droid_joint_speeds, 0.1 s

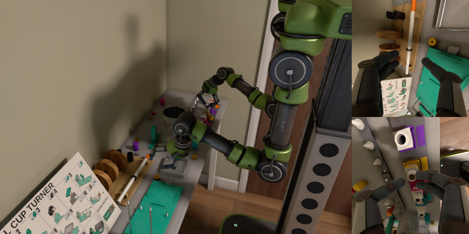R joints 32 -11 117 17 -64 156, 430 -396 889, 9 -2 -100, -98 16 -9, 19, tips 0 -18 129, 12 17 131, -12 18 131. L joints -3 -8 119 0 -106 3, 507 202 929, 71 0 -71, -71 0 -71, 47, tips 0 33 145, 12 -31 147, -12 -31 147. Torso joints 684. Base. Camera 157 1104 1751, 25 -81 -53, -95 -30 2

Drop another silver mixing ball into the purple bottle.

[-0.26, 0.20, -0.17, 0.18, -0.11, -0.26, 0.85, 0.000, 0.000, 0.000, 0.000, 0.000, 0.000, 0.000, 0.000, 0.000, 0.00, 0.00, 0.00, 0.00, 0.00, 0.00, 0.62, 0.000, 0.000, 0.000, 0.000, 0.000, 0.000, 0.000, 0.000, 0.000, 0.000, 0.000, 0.000, 0.00]
